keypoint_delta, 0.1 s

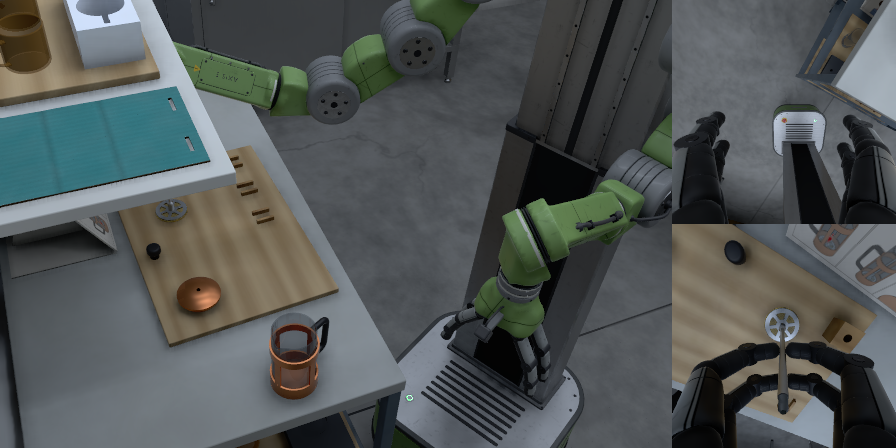R -274 946 1115, -1 100 0, -81 -1 58, 5, tips 19 -11 130, 18 10 131, -18 9 129, -18 -9 129. L 280 915 680, -2 100 0, -75 -1 66, 126, tips 18 74 147, 18 -74 147, -18 -74 147, -18 74 147. Base. Camera 1901, 3 69 72, 100 -4 0

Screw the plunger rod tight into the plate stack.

R500500500507501495493500505t500496500i500505500m500506501r500495501 L500500500500500500500500500 B500500500
